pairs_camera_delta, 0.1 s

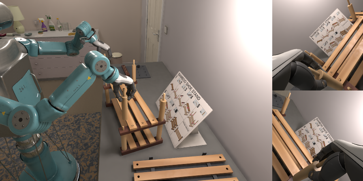R -52 31 689, 0 83 55, 83 -31 47, 19, tips 15 29 124, 22 63 125, 4 63 125. L -202 -196 1028, -1 83 55, -99 5 -9, 17, tips 16 -30 124, 21 -65 125, 4 -60 125. Base. Camera 767, 0 -83 -55

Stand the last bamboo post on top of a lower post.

R: position x=+0 y=-1 z=+1 rotation rx=-0.1 ry=+0.0 rz=+0.0 grip=-15 thumb thumb_x=+2 thumb_y=+17 thumb_z=-5 index index_x=-1 index_y=-11 index_z=-3 middle middle_x=+0 middle_y=-5 middle_z=-2 | L: position x=+0 y=+0 z=+1 grip=-14 thumb thumb_x=+2 thumb_y=-16 thumb_z=-4 index index_x=-1 index_y=+11 index_z=-3 middle middle_x=+1 middle_y=+5 middle_z=-2 | base forward=-7 left=-14 turn_left=+0.0
